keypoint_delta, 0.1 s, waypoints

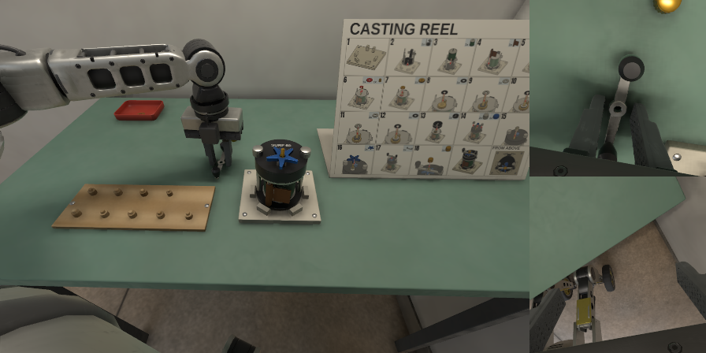R 465 128 121, 0 100 0, 93 0 -37, 110. L -102 340 391, 0 100 0, 100 0 -7, 27. Base. Head 22 45. Camera 1204, 0 71 70, 100 0 0

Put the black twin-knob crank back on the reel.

R500501500 L500500500473499502527499498 B500500500
